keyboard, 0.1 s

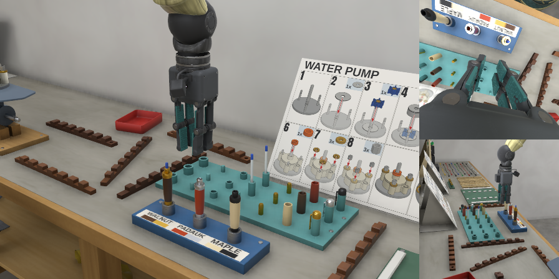R -30 347 874, 0 100 0, -79 1 61, 26. Base. Camera 509, 0 37 93, 100 0 0

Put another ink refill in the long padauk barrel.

> d20 f1 w11
